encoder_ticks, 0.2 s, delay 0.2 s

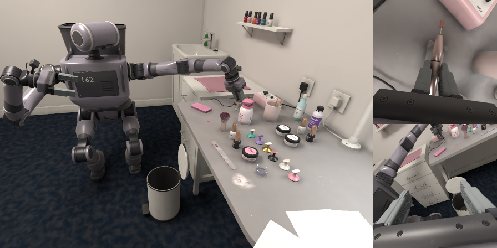R joints 59 24 -20 104 -72 83 -9, 410 -57 905, -9 96 -27, 96 1 -27, 94. L joints 114 58 -105 33 -113 89 91, 453 737 803, 0 48 -88, 86 45 24, 19. Torso joints 75. Camera 1355 181 1229, -83 24 -50, 26 97 4
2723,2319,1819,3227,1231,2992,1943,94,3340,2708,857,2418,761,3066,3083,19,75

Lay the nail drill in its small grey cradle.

2723,2319,1819,3226,1231,2992,1943,94,3282,2678,868,2312,782,3003,3035,0,75
